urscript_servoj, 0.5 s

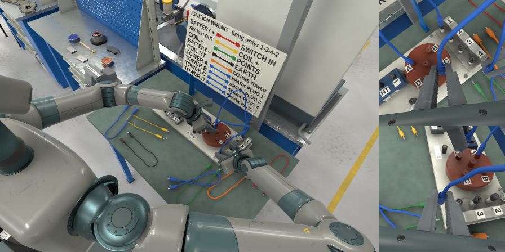R joints 88 70 -123 117 84 -16 -15, 548 -276 123, 38 58 -72, 84 -54 1, 14. L joints 63 2 -75 95 41 -80 39, 620 -200 174, 41 -37 -84, -71 -70 -4, 14. Torso joints 853. Base. Camera 31 -410 1005, 53 30 -80, 49 -87 1
servoj([1.5435, 1.2172, -2.1391, 2.0410, 1.4630, -0.2868, -0.2703]) # right
rq_move(226) # right
servoj([1.1059, 0.0372, -1.3152, 1.6578, 0.7122, -1.3937, 0.6845]) # left
rq_move(226) # left
set_torso([0.853])
set_base([0.000, 0.000, 0.0000])

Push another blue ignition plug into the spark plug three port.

servoj([1.4348, 1.1616, -1.9188, 1.8185, 1.9919, -0.4550, -0.8413]) # right
rq_move(255) # right
servoj([1.0247, -0.1034, -1.3333, 1.4258, 0.3446, -1.3691, 1.0153]) # left
rq_move(255) # left
set_torso([0.857])
set_base([0.000, 0.000, -0.0003])
